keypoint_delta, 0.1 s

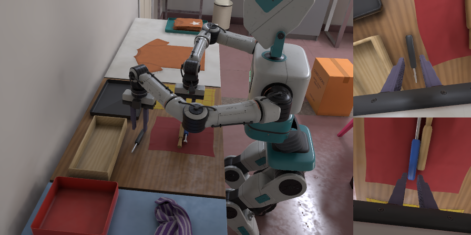R 97 922 1311, 0 100 1, -99 0 11, 25. L -112 895 1184, 0 100 0, 97 0 -24, 38. Base. Camera 964, 3 58 82, 100 -5 0

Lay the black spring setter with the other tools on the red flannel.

R490472504499500494500500504 L499532504497500501505500498 B500500500
